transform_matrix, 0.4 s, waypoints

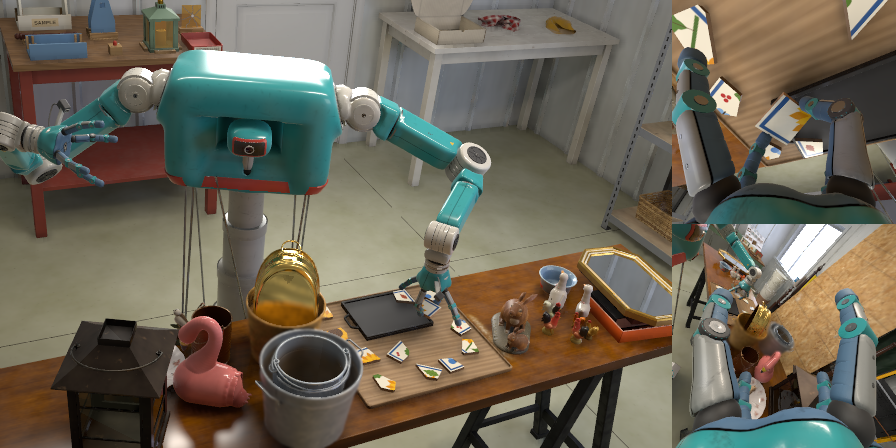R 352 -310 439, 20 98 -7, 98 -20 -5, 126, tips 0 -73 123, 72 0 123, 0 72 123, -72 0 123. L 328 478 70, -6 4 -100, 68 -73 -7, 48, tips 0 31 123, 90 0 113, 0 -30 123, -90 0 113. Base. Camera 1856 43 1215, -85 10 -51, 5 99 11
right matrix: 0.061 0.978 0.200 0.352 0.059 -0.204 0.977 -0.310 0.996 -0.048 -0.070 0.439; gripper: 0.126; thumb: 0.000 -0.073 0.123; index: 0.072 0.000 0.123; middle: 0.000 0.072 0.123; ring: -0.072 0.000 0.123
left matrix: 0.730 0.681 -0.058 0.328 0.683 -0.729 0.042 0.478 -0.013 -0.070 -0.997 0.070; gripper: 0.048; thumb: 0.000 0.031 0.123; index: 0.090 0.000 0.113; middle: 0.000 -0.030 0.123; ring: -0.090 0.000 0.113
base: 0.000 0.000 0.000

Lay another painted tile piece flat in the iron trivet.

right matrix: 0.061 0.978 0.200 0.352 0.059 -0.204 0.977 -0.311 0.996 -0.048 -0.070 0.438
left matrix: 0.950 0.310 -0.041 0.307 0.312 -0.948 0.060 0.456 -0.020 -0.070 -0.997 0.048; gripper: 0.033; thumb: 0.000 0.028 0.123; middle: 0.000 -0.026 0.122
base: -0.001 0.000 0.000
